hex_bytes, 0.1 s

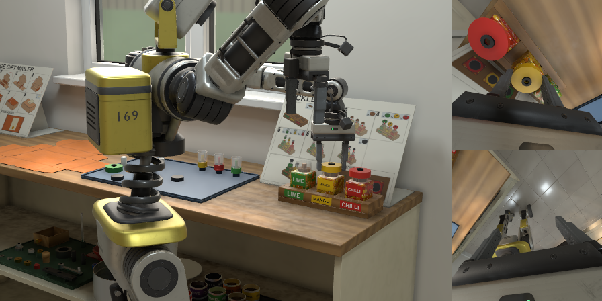R 165 247 1421, 0 100 0, 37 0 -93, 110. L 291 463 1825, 0 100 0, -100 0 -2, 55. Base. Camera 1427, 0 23 97, 100 -1 0

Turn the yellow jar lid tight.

8008008008008008000008008008007FF8008D88D0800800800
